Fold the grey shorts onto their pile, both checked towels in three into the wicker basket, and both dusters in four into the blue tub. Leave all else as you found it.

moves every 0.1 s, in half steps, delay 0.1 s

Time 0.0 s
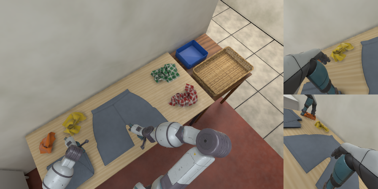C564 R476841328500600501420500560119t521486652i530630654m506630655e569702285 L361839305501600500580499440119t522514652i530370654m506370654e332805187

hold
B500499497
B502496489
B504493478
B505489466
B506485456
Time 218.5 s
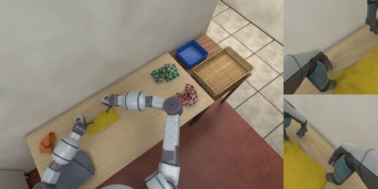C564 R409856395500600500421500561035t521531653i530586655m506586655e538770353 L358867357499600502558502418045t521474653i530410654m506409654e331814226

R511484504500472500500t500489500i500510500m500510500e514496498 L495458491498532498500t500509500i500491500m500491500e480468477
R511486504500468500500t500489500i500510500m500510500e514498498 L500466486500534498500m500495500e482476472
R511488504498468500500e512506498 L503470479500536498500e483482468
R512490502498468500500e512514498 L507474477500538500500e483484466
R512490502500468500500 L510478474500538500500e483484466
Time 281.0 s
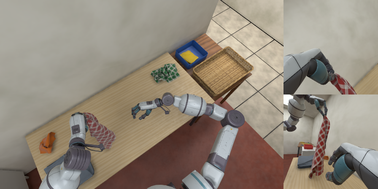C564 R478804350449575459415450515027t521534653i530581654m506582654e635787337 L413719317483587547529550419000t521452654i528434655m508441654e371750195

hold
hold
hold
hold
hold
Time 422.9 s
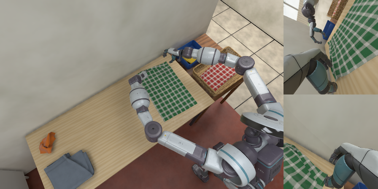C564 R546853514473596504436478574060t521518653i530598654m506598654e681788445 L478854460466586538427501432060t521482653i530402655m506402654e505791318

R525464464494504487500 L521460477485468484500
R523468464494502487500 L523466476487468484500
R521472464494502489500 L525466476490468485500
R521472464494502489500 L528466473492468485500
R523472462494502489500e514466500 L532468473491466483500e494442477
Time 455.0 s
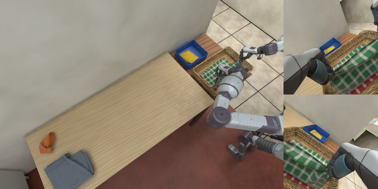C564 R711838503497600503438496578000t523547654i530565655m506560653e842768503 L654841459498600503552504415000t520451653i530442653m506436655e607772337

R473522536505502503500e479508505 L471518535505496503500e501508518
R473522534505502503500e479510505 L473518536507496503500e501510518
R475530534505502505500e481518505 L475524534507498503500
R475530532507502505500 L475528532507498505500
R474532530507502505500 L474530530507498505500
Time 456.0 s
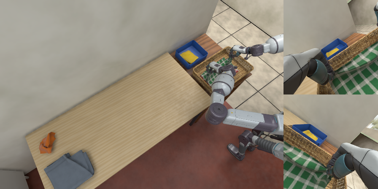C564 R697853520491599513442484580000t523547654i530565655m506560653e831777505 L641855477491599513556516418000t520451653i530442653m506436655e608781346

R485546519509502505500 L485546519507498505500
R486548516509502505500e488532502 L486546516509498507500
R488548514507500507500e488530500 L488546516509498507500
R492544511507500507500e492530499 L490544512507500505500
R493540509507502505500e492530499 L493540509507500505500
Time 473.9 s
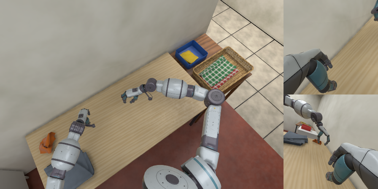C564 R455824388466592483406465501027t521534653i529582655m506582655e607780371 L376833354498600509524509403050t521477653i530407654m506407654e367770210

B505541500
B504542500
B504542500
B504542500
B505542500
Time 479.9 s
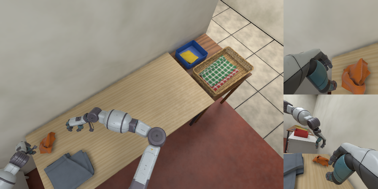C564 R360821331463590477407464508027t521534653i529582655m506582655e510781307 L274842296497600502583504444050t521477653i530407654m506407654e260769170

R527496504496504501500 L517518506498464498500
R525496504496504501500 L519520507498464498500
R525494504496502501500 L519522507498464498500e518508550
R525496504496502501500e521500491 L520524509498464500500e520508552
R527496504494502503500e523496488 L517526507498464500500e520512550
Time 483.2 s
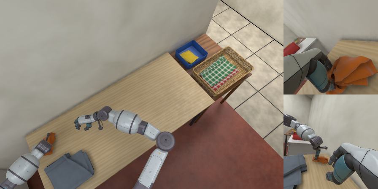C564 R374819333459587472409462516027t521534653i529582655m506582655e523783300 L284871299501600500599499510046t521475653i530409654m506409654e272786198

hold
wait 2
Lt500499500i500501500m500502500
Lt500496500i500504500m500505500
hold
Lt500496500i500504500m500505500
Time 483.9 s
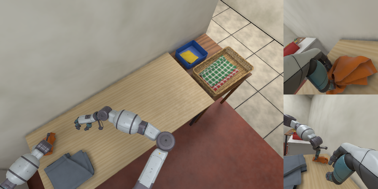C564 R374819333459587472409462516027t521534653i529582655m506582655e523783300 L284871299501600500599499510042t521473653i530411654m506412654e272787198

Lt500496500i500504500m500505500
Lt500496500i500504500m500505500
Lt500496500i500504500m500505500
Lt500495500i500504500m500505500
Li500504500m500505500
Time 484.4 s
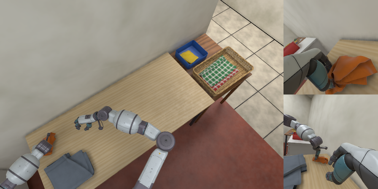C564 R374819333459587472409462516027t521534653i529582655m506582655e523783300 L285871299501600500599499510031t521470653i530417654m506420654e272787198

Lt500495500i500504500m500505500
Lt500495500i500504500m500505500
Lt500494500i500504500m500505500
Lt500494500i500504500m500505500
Lt501494500i500504500m500505500
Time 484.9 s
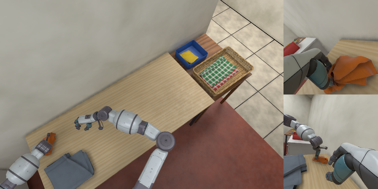C564 R374819333459587472409462516027t521534653i529582655m506582655e523783300 L285871299501600500599499510019t521464654i530423654m506428655e272787198

Lt501493500i500504500m500505500
Lt501493500i500504500m500505500
Lt500493499i500505500m500505500
Lt500493499i500505500m500505500
Lt500493500i500505500m500505500
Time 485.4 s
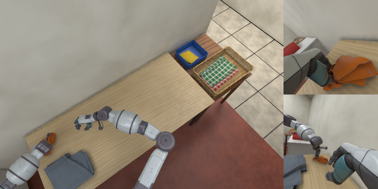C564 R374819333459587472409462516027t521534653i529582655m506582655e523783300 L285871299501600500599499510005t521457654i530429655m506436655e272787198

Lt500494500i500506500
Lt500499499i500506499
Li500508499
Lt501487497i500507498m500504498
Lt503473492i499514494m501508496
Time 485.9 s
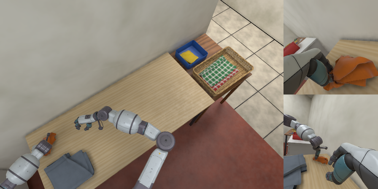C564 R374819333459587472409462516027t521534653i529582655m506582655e523783300 L284871299501600500599499510000t521456654i530435655m506439655e272787198

Lt505461484i499521489m501512493
Lt505460482i499524488m501514492
hold
Li501525488m503512493
hold
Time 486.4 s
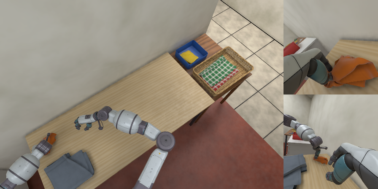C564 R374819333459587472409462516027t521534653i529582655m506582655e523783300 L284871299501600500599499510000t521452654i528434655m503440654e272787198

hold
L498506500
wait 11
L498498500
L500490500
L500482500
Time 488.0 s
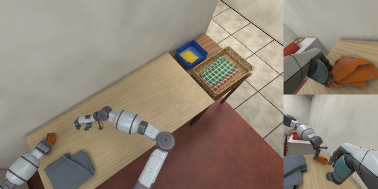C564 R374819333459587472409462516027t521534653i529582655m506582655e523783300 L284870299501600500599499510000t522452654i530434655m505440654e272786198

L500474498
L499470496e497480496
L501470496e497478494
L502472498e497482494
L502472498
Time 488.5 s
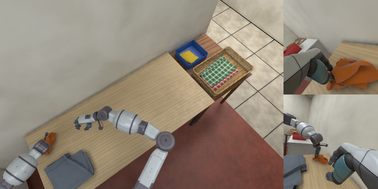C564 R374819333459587472409462516027t521534653i529582655m506582655e523783300 L284863298500600500599500510000t522451654i530434655m505440654e271783197

L501474496
L501472496
L503472495
L503472495
L501476496
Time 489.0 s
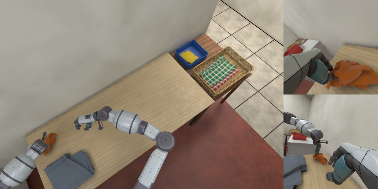C564 R374819333459587472409462516027t521534653i529582655m506582655e523783300 L285856297500600500599500510000t522451654i530434655m505440654e270779195

L502482498
L500490498
hold
hold
hold
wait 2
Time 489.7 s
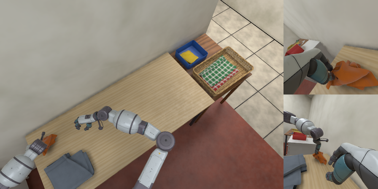C564 R374819333459587472409462516027t521534653i529582655m506582655e523783300 L285853297501600500599499510000t522451654i530434655m505440654e270778195

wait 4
R500500498498502500500 L501486504500504502500e500486498
R497498496496502501500 L501472506500510502500e499474496
R497496494494504501500 L502454510500516502500
R497496492494504501500 L502444510501522504500
R496498488492506501500 L502434512501526506500
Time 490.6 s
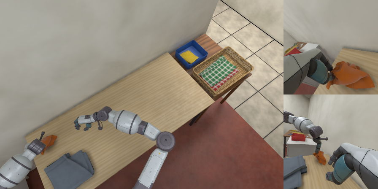C564 R374819332458586470409463519027t521534653i529582655m506582655e523782300 L285846298499600500600501502000t522451654i530434655m505440654e270774194

R494496489490506502500 L502426512501530506500e495456481
R494494489490508502500 L504424512501532506500e495454481
R494494487490508503500 L505424509501532506500e494460475
R494496487490508503500 L505428507501532506500e494466475
R494496487490506502500 L507430505503532506500e494464471
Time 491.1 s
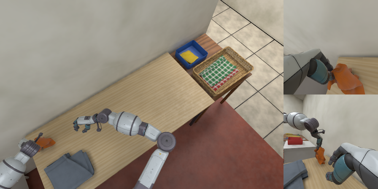C564 R372817329455582466412463528027t521534653i529582655m506582655e525782300 L286827301493600502596507474000t522451654i530434655m505440654e268763189

R492494487490506502500 L509432505505534505500
R492496487490508502500 L510438498505534503500
R494498487490508502500 L512440496503532504500
R494494489490506503500 L513438494503532504500e490480459
R494496489488506502500 L515440494505534503500e489478453
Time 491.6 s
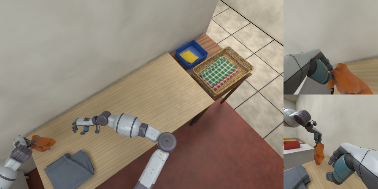C564 R370816326451578462414464537027t521534653i529582655m506582655e526782299 L288809302490599507584512447000t522451653i530434655m505440654e266756180

R494494489488508502500 L515442492504534501500e489482451
R492492487490508502500 L515442490505532503500
R494496485490508502500 L516450485503532504500
R494494487490508503500 L516448487504534501500
R494496489490506503500 L516450485504534501500
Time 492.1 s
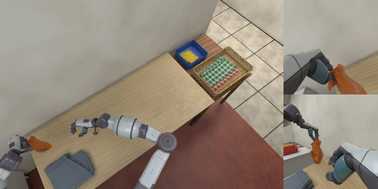C564 R368814322447573458418467546027t521534653i529582655m506582655e526781298 L292794299489598514563517424000t522450653i530434655m505440654e263752169

R494496487490506502500 L516454485505532503500e494490458
R494496487490506502500 L516458485505532503500
R494496489490508502500 L516460485504534501500
R494496489490508502500 L516462483504534499500
R494494487490508502500 L516464483506532499500
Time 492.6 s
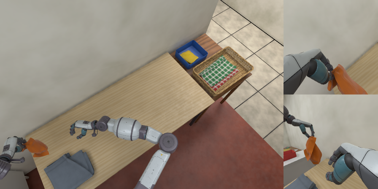C564 R366813319443568455422470554027t521534653i529582655m506582655e527781298 L297782296491598520537522410000t522450653i530434655m505440654e261751158

R494496487490506502500 L517466481506532499500
R494494487490506503500 L519468479506532499500
R494496487490508503500e502486500 L521468477506534499500e494506462
R494496487490508502500 L522470474508534499500
R494494487490506502500 L522470474508534499500
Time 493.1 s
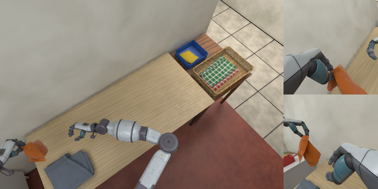C564 R364811316438563453426473562027t521534653i529582655m506582655e528779297 L302773291498596527508527404000t521450653i530434655m505440654e259753149

R494496487490506502500 L522476472506532499500
R492496489490508502500 L520476475506530499500
R495496491490506502500 L519480477504528499500
R497496490492504501500 L517486479504524497500
R497498492494504501500 L514490484502520498500e498506486
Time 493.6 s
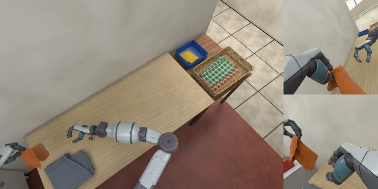C564 R363810312434557451430478568027t521534653i529582655m506582655e528775297 L308766284506594532482533407000t521450653i530434655m505440654e258757142

R497498494496504501500 L510494488502514500500
L505496493502508500500
hold
hold
hold
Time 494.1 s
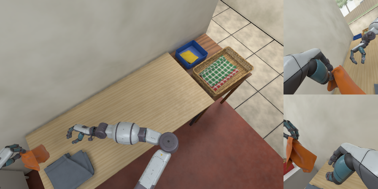C564 R362809311433556451432479570027t521534653i529582655m506582655e528773297 L310765282509594534474535410000t521450653i530434655m505440654e257758139

R500500500
hold
B500499500
B500496500
B499493500
B499490500
L504498501 B499486500
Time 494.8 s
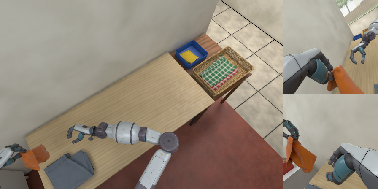C564 R363809312433556451432479570027t521534653i529582655m506582655e529773298 L311765282510594533474535410000t521450653i530434655m505440654e259758140

B499483501
B498480501
B498478501
B498475500
B498472501
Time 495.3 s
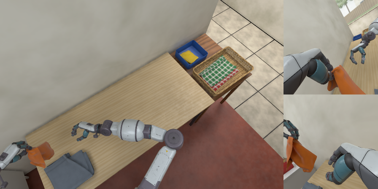C564 R371809316433556451432479570027t521534653i529582655m506582655e537773303 L319765287509594533475535410000t521450653i530434655m505440654e267758144

B498470501
B497468501
B497466500
B497464501
B497463501
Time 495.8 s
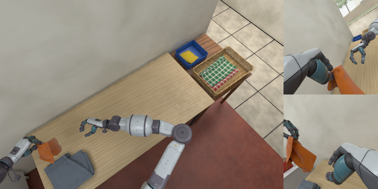C564 R385809324433556451432479570027t521534653i529582655m506582655e551773311 L333765294509594533475535410000t521450653i530434655m505440654e281758152

B497462501
B497461501
B497460501
B497459501
B496459501
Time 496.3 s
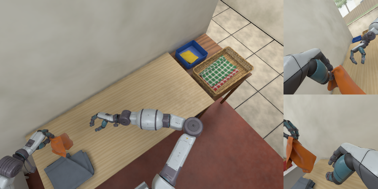C564 R402809334433556451431479570027t521534653i529582655m506582655e568773322 L350765304509594533475535410000t521450653i530434655m505440654e299758162

B496460501
B497460501
B497461501
B497462501
B497463501
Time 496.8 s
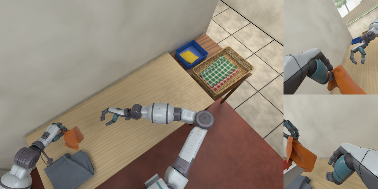C564 R420809345433556451431479569027t521534653i529582655m506582655e586773333 L368765314509594534475535409000t521450653i530434655m505440654e317758172

B497464501
B497466501
B497468501
B498470501
B498472501
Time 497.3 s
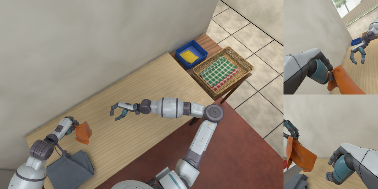C564 R436809354434556450431479569027t521534653i529582655m506582655e602773342 L384765323509594533476535409000t521450653i530434655m505440654e334758180

B498475500
B498478500
B498480501
R498500498 B499483501
B499486500
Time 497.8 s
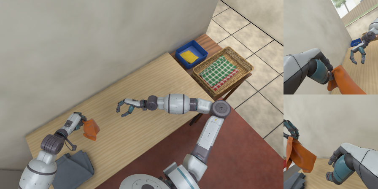C564 R447809360434556450431479569027t521534653i529582655m506582655e613773349 L395765330509594533476535409000t521450653i530434655m505440654e345758187

B499490500
B499493500
B500496500
hold
hold
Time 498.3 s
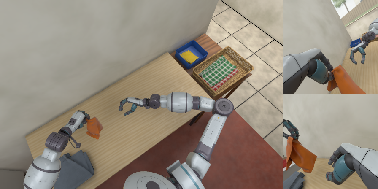C564 R451809363434556450431479569027t521534653i529582655m506582655e617773352 L399765332509594533476535409000t521450653i530434655m505440654e349758189

hold
hold
hold
hold
hold
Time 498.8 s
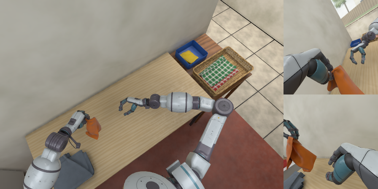C564 R451809363434556450431479569027t521534653i529582655m506582655e617773352 L399765332509594534476535409000t521450653i530434655m505440654e349758189

hold
hold
hold
hold
hold
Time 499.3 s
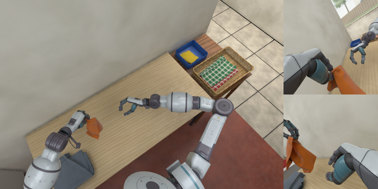C564 R451809363434556450431479569027t521534653i529582655m506582655e617773352 L399765332509594534476535409000t521450653i530434655m505440654e349758189

hold
hold
hold
hold
hold
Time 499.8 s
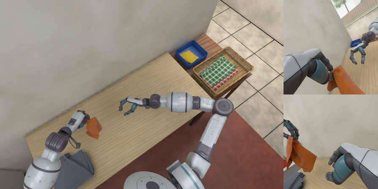C564 R451809363434556450431479569027t521534653i529582655m506582655e617773352 L399765332509594534476535409000t521450653i530434655m505440654e349758189

hold
hold
hold
hold
hold
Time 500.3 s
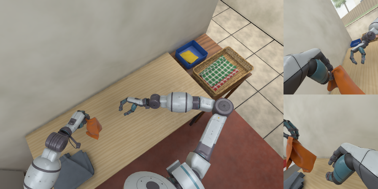C564 R451809363434556450431479569027t521534653i529582655m506582655e617773352 L399765332509594534476535409000t521450653i530434655m505440654e349758189

hold
hold
hold
hold
hold
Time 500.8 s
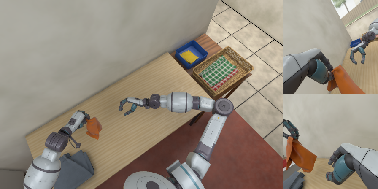C564 R451809363434556450431479569027t521534653i529582655m506582655e617773352 L399765332509594534476535409000t521450653i530434655m505440654e349758189

hold
R494500499496500501500t500497500i500503500m500503500 L496500503500498500500
R487498496490502502500t500496500i500504500m500504500 L493500507500496500500
R479498493486504502500 L490500512500494500500
R472496492483504505500 L486500514500492500500
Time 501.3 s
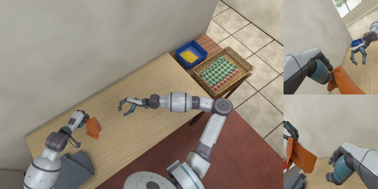C564 R449809362433553448431482570033t521531653i529585655m506585655e616773353 L398765333508594534478535409000t521450653i530434655m505440654e349758190

R470496490481504505500 L482500515500490500500
R470498490478506503500 L482500515500488500500
R468494491478506503500 L482500517500488500500
R468496489479504505500 L482498517500488502500
R468498489479504505500 L482500517500488502500
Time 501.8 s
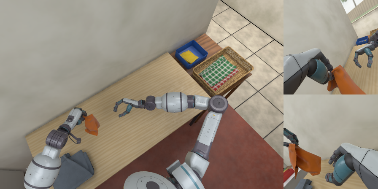C564 R441807360429540443435493576035t521530653i529586655m506586655e609771356 L393765338505594534487534407000t521450653i530434655m505440654e350757192

R468496491479506505500 L484500517500490500500
R468494491478506503500 L482500517502490500500e503488506
R468496487478504503500 L482500515502488500500e503488506
R468496487479504505500 L482498515500488502500
R470498488479506505500 L482500517500488502500
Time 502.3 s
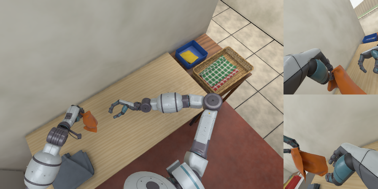C564 R432806356425525439438506578035t521530653i529586655m506586655e601770360 L389765342502594535497535406000t521450653i530434655m505440654e350754194

R468496491478506503500 L483500519500488500500
R468496489478506503500 L484500517500490500500
R468496489478506503500 L482498515500490500500
R468496489479504505500 L482500515500488500500
R468496489479504505500 L482500517500488502500
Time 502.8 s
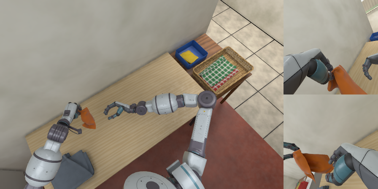C564 R423804354421510439442519579035t521530653i529586655m506586655e592768363 L384765347498594534506534406000t521450653i530434655m505440654e351753198

R470498488478506503500 L485500519500490502500
R470496488478506503500 L484498517502490500500
R470496488481504505500 L484500513502490500500
R476498491484504504500 L487500510500492500500e503490508
R483498494488504502500e483508505 L491500509500494502500
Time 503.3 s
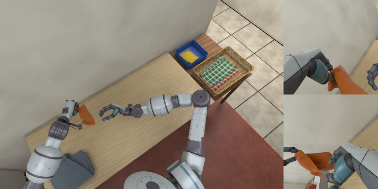C564 R415802351419495442443531576035t521530653i529586655m506586655e584770366 L379765351495594534515535407000t521450653i530434655m505440654e351753201

Re490506502 L497498505500496502500
R500500498498500500500
hold
hold
hold
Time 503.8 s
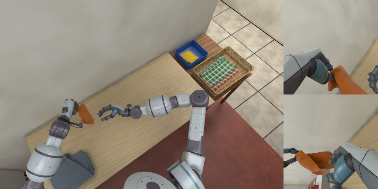C564 R413802350418492443444534576035t521530653i529586655m506586655e582772367 L379765351494594534517535408000t522450653i530434655m505440654e352750202

hold
R500500500
hold
hold
hold
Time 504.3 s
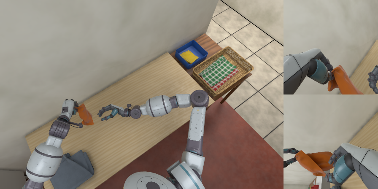C564 R413802350418492443444534576035t521530653i529586655m506586655e582772367 L379765352493594534517535408000t522450653i530434655m505440654e352750202

hold
hold
hold
hold
hold
